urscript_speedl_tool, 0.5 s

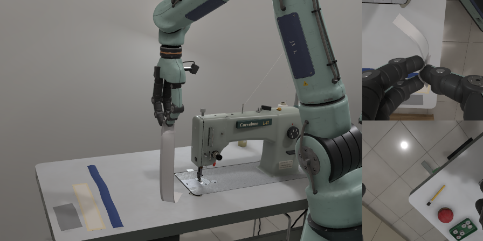R 695 399 1338, 0 100 0, -93 0 37, 152, tips 0 -92 177, 15 90 178, -15 90 178. L -20 375 1186, 0 100 0, 49 0 -87, 0, tips 0 8 174, 15 -8 177, -15 -8 177. Camera 1427, 1 30 95, 100 -4 0

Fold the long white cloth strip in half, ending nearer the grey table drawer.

speedl(in_tool([0.000, 0.000, 0.000, 0.00, 0.00, 0.00]), a=5) # right
rq_move(0) # right
set_thumb([0.000, 0.000, 0.000]) # right
set_index([0.000, 0.000, 0.000]) # right
set_middle([0.000, 0.000, 0.000]) # right
speedl(in_tool([-0.168, -0.025, -0.162, 0.00, -0.01, 0.21]), a=5) # left
rq_move(255) # left
set_thumb([0.000, -0.002, -0.001]) # left
set_index([0.000, 0.000, 0.000]) # left
set_middle([0.000, 0.000, 0.000]) # left
